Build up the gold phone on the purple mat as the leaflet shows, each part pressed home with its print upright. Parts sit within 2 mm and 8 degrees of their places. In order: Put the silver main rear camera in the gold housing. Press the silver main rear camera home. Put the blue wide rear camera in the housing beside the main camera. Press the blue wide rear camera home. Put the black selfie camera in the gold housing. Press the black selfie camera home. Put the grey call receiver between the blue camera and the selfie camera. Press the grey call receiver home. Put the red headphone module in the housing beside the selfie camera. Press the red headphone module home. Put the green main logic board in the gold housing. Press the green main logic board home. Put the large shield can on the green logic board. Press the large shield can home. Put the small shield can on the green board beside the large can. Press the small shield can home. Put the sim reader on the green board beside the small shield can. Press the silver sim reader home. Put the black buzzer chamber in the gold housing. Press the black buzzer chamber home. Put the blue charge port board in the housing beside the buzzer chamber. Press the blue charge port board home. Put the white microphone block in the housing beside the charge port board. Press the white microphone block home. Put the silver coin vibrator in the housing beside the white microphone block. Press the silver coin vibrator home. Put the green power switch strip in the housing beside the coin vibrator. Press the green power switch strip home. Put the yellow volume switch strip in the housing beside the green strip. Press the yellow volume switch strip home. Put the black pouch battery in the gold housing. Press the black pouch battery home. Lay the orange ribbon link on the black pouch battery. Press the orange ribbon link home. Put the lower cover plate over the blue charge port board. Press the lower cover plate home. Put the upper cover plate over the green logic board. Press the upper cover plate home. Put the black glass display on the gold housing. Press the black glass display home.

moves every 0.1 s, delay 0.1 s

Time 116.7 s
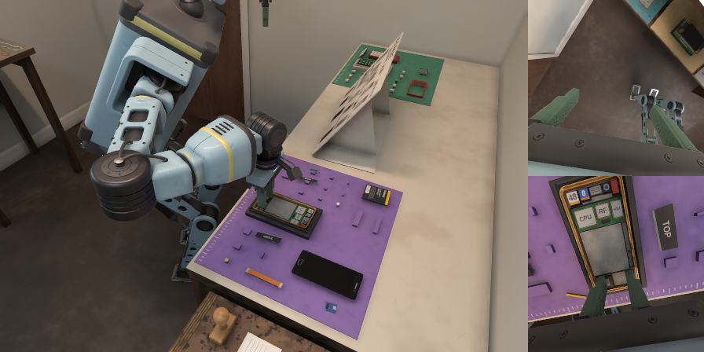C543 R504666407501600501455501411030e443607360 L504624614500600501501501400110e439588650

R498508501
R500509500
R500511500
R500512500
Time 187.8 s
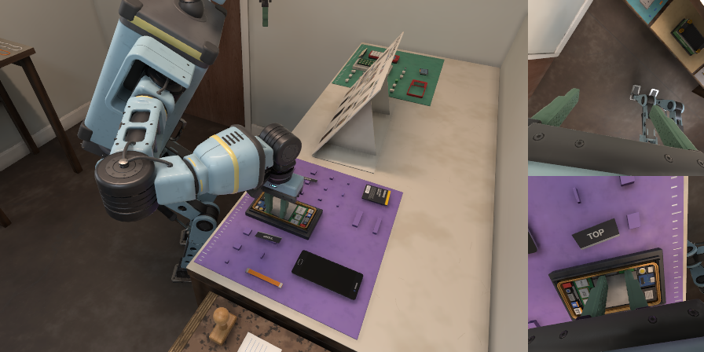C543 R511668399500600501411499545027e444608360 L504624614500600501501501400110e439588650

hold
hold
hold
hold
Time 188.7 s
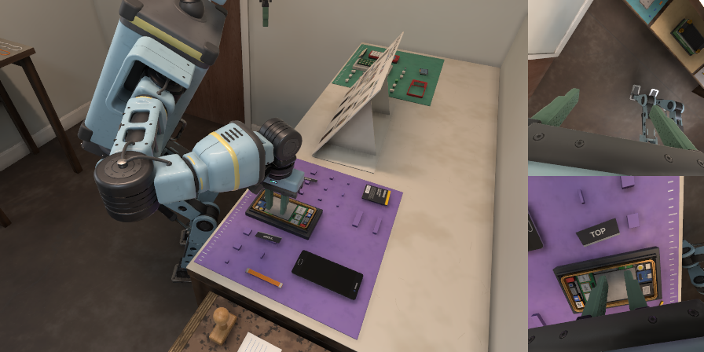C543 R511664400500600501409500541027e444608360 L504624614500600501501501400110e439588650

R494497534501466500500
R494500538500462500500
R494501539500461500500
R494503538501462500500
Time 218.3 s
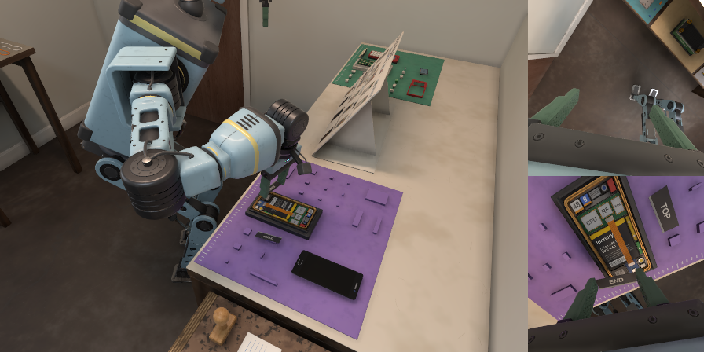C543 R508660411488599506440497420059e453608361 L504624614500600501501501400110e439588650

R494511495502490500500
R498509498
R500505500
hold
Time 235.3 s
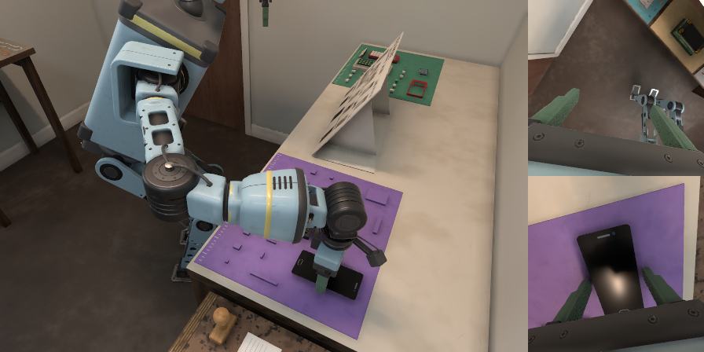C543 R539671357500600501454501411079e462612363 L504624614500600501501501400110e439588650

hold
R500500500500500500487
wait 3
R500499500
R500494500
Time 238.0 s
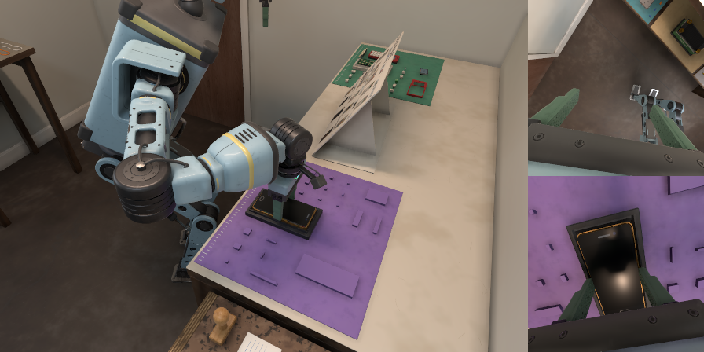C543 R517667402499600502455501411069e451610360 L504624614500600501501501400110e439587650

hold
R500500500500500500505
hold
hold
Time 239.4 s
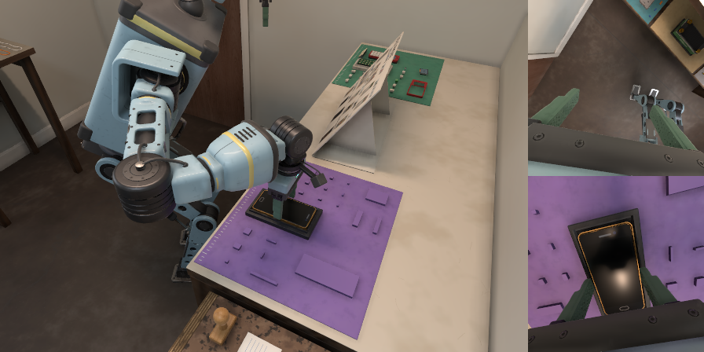C543 R517665402499600502455501411064e451609360 L504624614500600501501501400110e439587650

R500500500500500500470
hold
hold
R500501500
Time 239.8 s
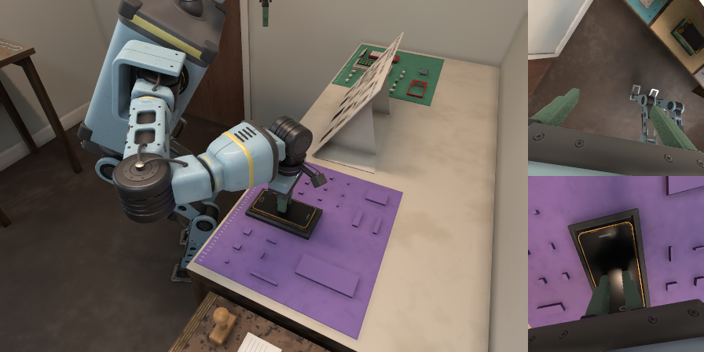C543 R517665402499600502455501411020e451609360 L504624614500600501501501400110e439587650

R500504500500500499500
R500508500500500498500
R500511500
R499515500
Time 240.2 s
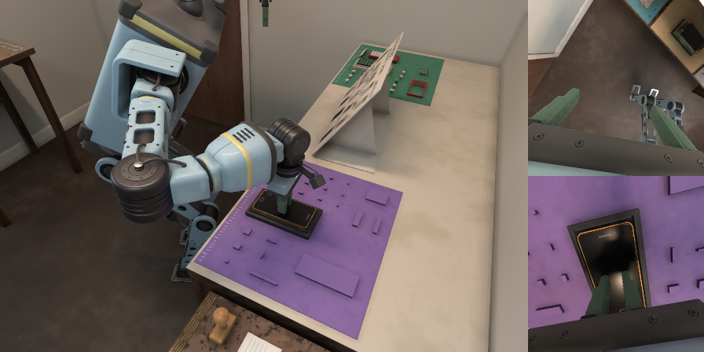C543 R517667402501600501455502411020e450609360 L504624614500600501501501400110e439587650

R499516500
R499515500500500501500
hold
hold
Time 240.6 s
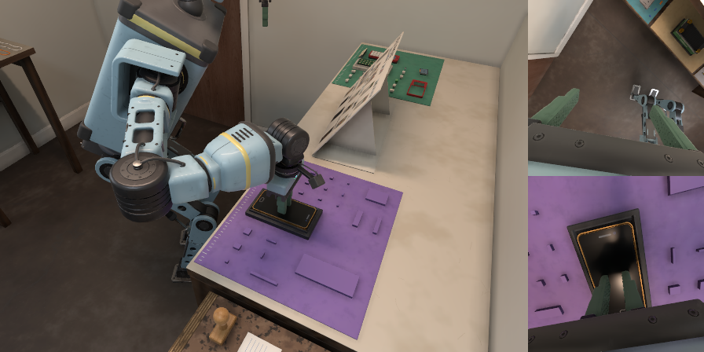C543 R517667402502600501455502411020e450609360 L504624614500600501501501400110e439588650

R499504500
R499492500
R498477501
R498469502
R498479501
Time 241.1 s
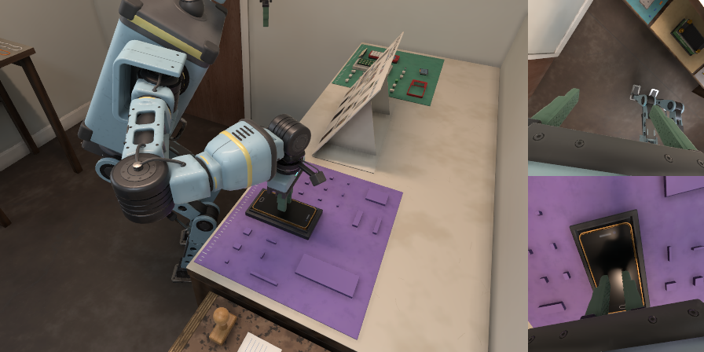C543 R516663402501600501455501411020e450609360 L505624614500600501501501400110e439587650

hold
hold
hold
R496482503500500500540
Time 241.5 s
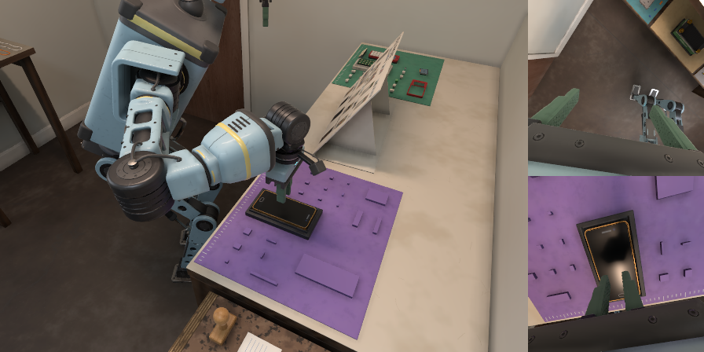C543 R516657402501600501455502411020e450608360 L504624614500600501501501400110e439587650

R491465506500500500540
R485458507500500500540
R482460508500501500540
R484468508500500501540
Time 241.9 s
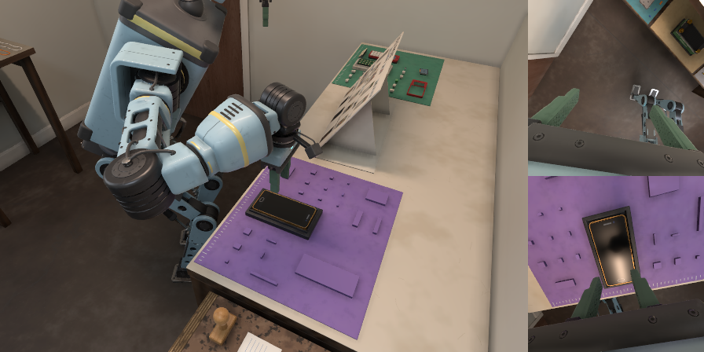C543 R512645404501600501455502411053e449607360 L504624614500600501501501400110e439587650

R488478507500500501540
R493489504500500500529
hold
hold
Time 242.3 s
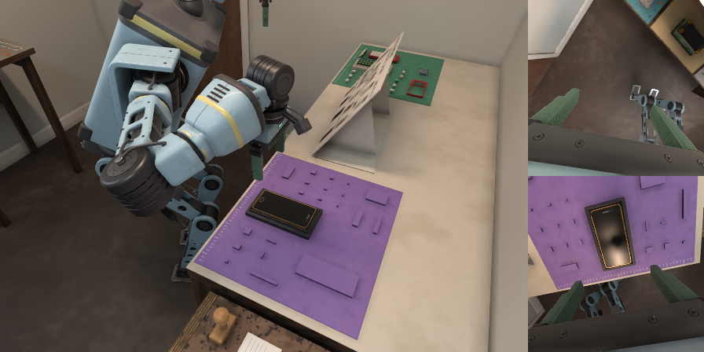C543 R506634407501600501455501411110e449605360 L504624614500600501501501400110e439587650

hold
R500500500
hold
hold
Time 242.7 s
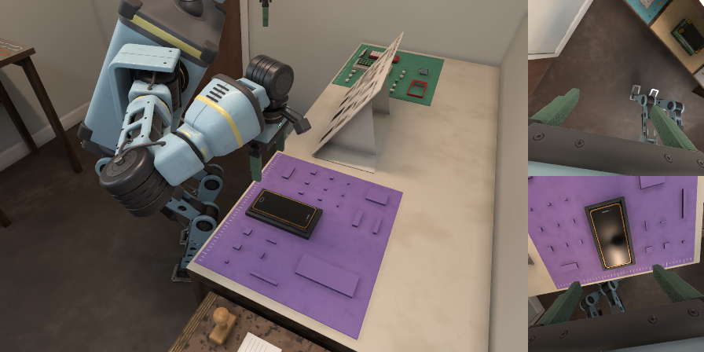C543 R506634407501600501455501411110e449605360 L504624614500600501501501400110e439587650

hold
hold
hold
hold
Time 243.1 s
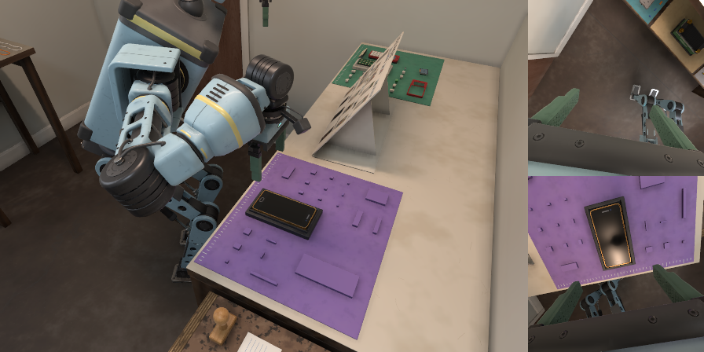C543 R506634407501600501455501411110e449605360 L504624614500600501501501400110e439587650

done
